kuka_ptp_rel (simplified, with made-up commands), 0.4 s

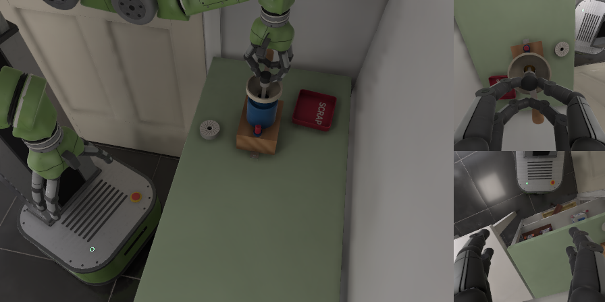R joints -17 -49 95 73 105 165 32, 374 -108 236, 0 0 -100, 0 100 0, 126, tips 18 -74 147, 18 74 147, -18 74 147, -18 -74 147. L joints 19 10 63 41 118 151 108, 548 362 234, 0 0 -100, -99 -16 0, 20, tips 18 18 146, 18 -18 146, -18 -5 141, -18 5 141. Torso joints 740. Base. Camera 824 -255 918, -29 45 -84, 85 53 0

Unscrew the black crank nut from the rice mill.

R: PTP_REL {A1 -0.03, A2 -0.11, A3 0.26, A4 -0.13, A5 -0.09, A6 0.08, A7 -0.05}
L: PTP_REL {A1 -0.19, A2 -3.98, A3 1.56, A4 4.28, A5 -3.07, A6 4.10, A7 42.36}
L: GRIP(4.5)
L: SET_index({index_x 0.0, index_y -0.6, index_z 1.0})
